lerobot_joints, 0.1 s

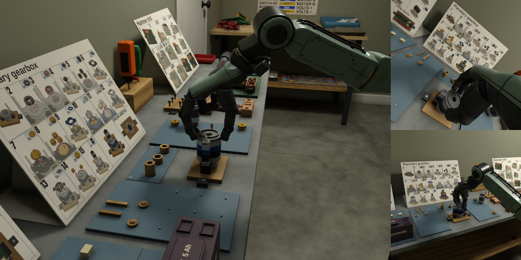R joints 4 1 113 -12 -80 19, 570 -61 92, -1 1 -100, 91 -42 -1, 49, tips 20 21 149, 31 89 150, 9 89 150, -13 52 67. Torso joints 766. Camera 753 659 437, -19 -89 -42, -98 21 0
{"j1.pos": 4.3, "j2.pos": 1.2, "j3.pos": 113.1, "j4.pos": -12.2, "j5.pos": -79.8, "j6.pos": 19.0, "grip.pos": 42, "thumb_x.pos": 20.2, "thumb_y.pos": 20.9, "thumb_z.pos": 148.8, "index_x.pos": 31.3, "index_y.pos": 88.6, "index_z.pos": 149.9, "middle_x.pos": 8.5, "middle_y.pos": 88.8, "middle_z.pos": 149.7, "ring_x.pos": -13.4, "ring_y.pos": 51.8, "ring_z.pos": 66.9, "t1.pos": 765.9}

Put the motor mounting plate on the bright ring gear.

{"j1.pos": 4.3, "j2.pos": 1.2, "j3.pos": 113.1, "j4.pos": -12.2, "j5.pos": -79.8, "j6.pos": 19.1, "grip.pos": 30, "thumb_x.pos": 20.3, "thumb_y.pos": 21.9, "thumb_z.pos": 148.8, "index_x.pos": 31.3, "index_y.pos": 87.6, "index_z.pos": 149.9, "middle_x.pos": 8.5, "middle_y.pos": 87.8, "middle_z.pos": 149.7, "ring_x.pos": -13.4, "ring_y.pos": 51.8, "ring_z.pos": 66.8, "t1.pos": 765.9}
